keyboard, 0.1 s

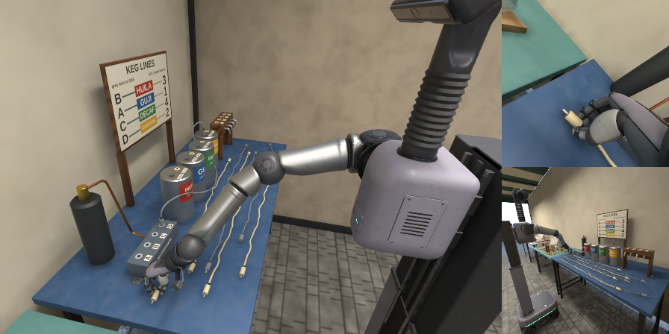R -236 712 521, -5 100 -8, -98 -4 17, 9, tips 12 27 105, 20 50 106, 5 47 106, -8 34 52. Base. Camera 726, 3 48 88, 100 -5 0

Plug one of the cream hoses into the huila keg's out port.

> x9
